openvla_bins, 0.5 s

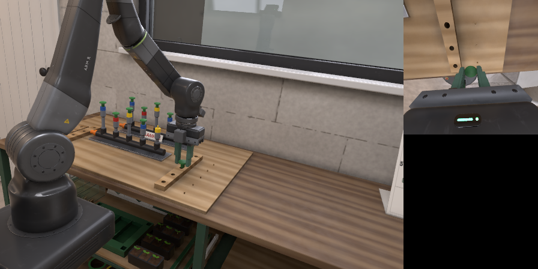R -60 84 909, -9 94 34, 91 22 -36, 27. Base. Camera 508, 10 -94 -34

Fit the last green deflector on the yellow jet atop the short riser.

96 57 183 128 128 128 54 128 128 128
